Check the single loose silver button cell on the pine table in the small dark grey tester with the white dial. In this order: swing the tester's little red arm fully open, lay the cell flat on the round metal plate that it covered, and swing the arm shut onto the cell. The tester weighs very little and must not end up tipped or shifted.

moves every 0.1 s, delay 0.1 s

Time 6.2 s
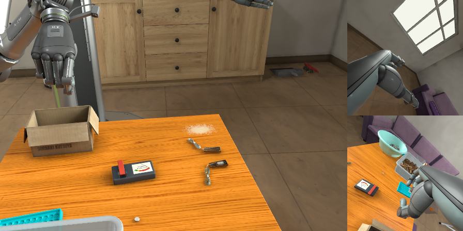C528 R442574421499599490519490402027t520525628i520587630m507552589r488548579l475546571e369572473 L591543594517507402402492483114t518513647i525376648m505376649r485375645l467377622e503537708

R524534497494524500500
R524538497494524500500
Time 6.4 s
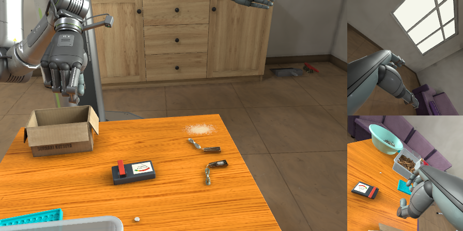C528 R446579421498599488506488401027t520525628i520587630m507552589r488548579l475546571e380578482 L591543594517507402402492483114t518513647i525376648m505376649r485375645l467377622e503537708

R523545497495524500500
R523553497495524500500
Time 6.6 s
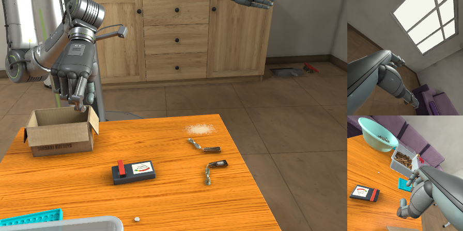C528 R450585420497599486492486401027t520525628i520587630m507552589r488548579l475546571e389580490 L591543594517507402402492483114t518513647i525376648m505376649r485375645l467377622e503537708

R523559496495523500500
R520559497495520500500
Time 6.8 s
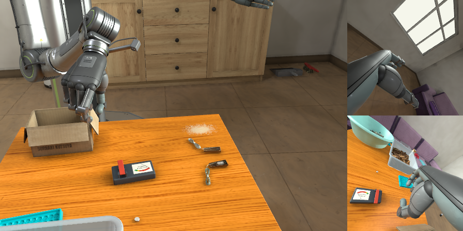C528 R454593420495599485479484404027t520525628i520587630m507552589r488548579l475546571e396581496 L591543594517507402402492483114t518513647i525376648m505376649r485375645l467377622e503537708

R516553497495517499500
R509543498496511499500
